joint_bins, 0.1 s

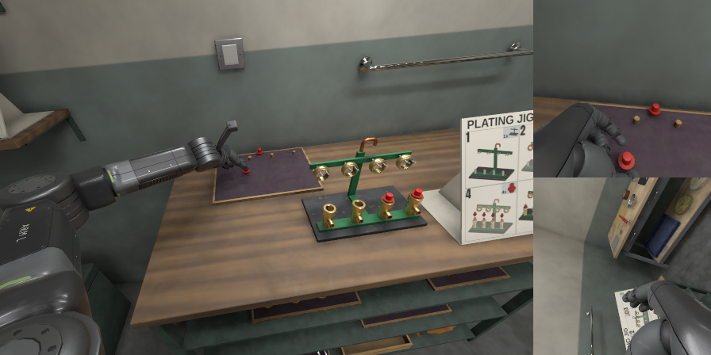R joints 29 135 26 131 -100 56 13, 409 -257 1339, 91 40 10, 40 -81 -43, 96, tips 15 -12 123, 21 106 124, 4 106 125, -13 107 122, -28 104 102. L joints 77 75 -78 93 43 -47 112, 605 483 884, 56 -32 -77, -49 -87 0, 19, tips 15 -23 124, 15 -71 125, 6 -44 74, -10 -40 66, -22 -39 59. Torso joints 217. Base. Head 33 32. Camera 125 50 1316, 64 46 -61, 54 -84 -6

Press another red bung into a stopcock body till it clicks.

128 128 128 128 128 128 128 255 128 128 128 128 128 128 128 128 128 128 128 128 128 128 128 128 127 128 126 128 129 128 49 128 128 128 128 128 128 128 128 128 128 128 128 128 128 128 128 128 128 128 128 128
